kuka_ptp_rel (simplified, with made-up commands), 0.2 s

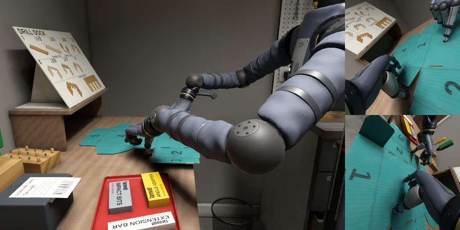R joints 44 46 -58 106 66 -55 -29, 504 -127 -5, 20 -5 -98, 28 96 1, 61, tips 12 -6 125, 13 95 126, 6 45 63, -10 42 56, -22 41 51. L joints 48 38 -67 94 44 -32 17, 600 73 -6, 25 -22 -95, -72 61 -33, 29, tips 16 -16 107, 16 -78 108, 6 -44 74, -10 -40 66, -21 -39 59. Torso joints 744. Base. Camera 333 834 339, 19 -94 -27, -98 -20 0

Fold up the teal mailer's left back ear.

R: PTP_REL {A1 0.04, A2 -0.03, A3 0.02, A4 -0.19, A5 0.14, A6 0.02, A7 -0.18}
R: GRIP(46.1)
L: PTP_REL {A1 3.01, A2 -2.34, A3 -0.31, A4 -0.29, A5 1.53, A6 -5.58, A7 0.59}
L: GRIP(28.8)
